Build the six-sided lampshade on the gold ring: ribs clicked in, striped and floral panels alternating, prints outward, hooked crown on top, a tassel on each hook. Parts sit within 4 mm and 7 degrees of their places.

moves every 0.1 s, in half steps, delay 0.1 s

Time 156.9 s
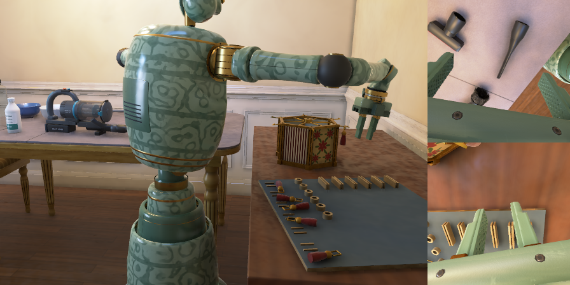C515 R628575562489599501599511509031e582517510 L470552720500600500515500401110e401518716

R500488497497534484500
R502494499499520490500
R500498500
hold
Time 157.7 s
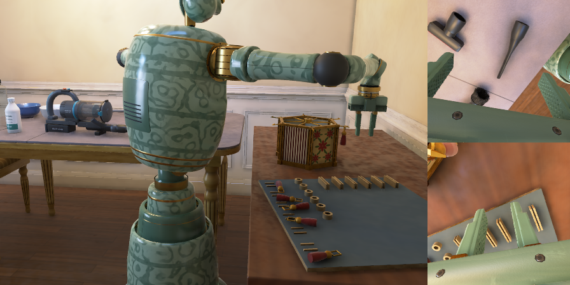C515 R628573560500600500599500485031e579516503 L471552719500600500514500401110e403518715

R501500492 B480475456
B475471448
B474470446
B476472451
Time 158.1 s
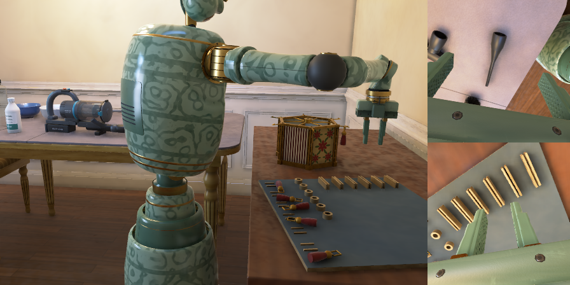C515 R622573523500600500596500472031e564516472 L488552702500600500501500400110e421518707

B481477460
B488485474
B495493487
B497493488
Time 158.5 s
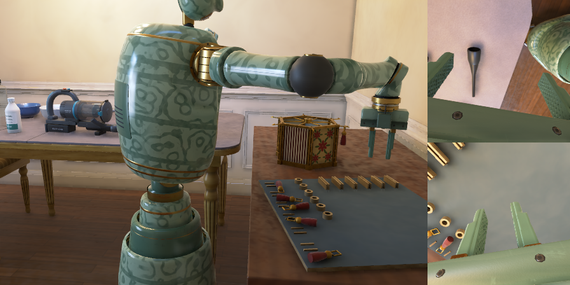C515 R614574495500600501593500462031e553516455 L499552688500600501490501400110e431518702

B493484475
B488474458
B485467446
B483464442
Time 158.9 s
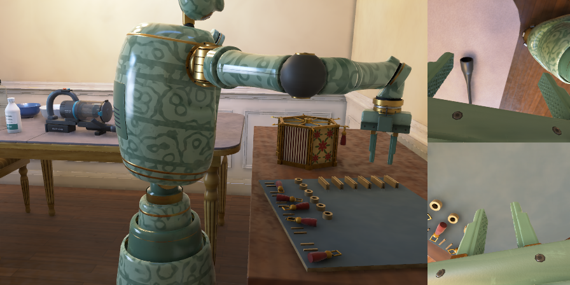C515 R607573474500600500589500454031e541516435 L510552676500600500481500402110e446518693

B484466446
B487472454
B491480468
B496490485
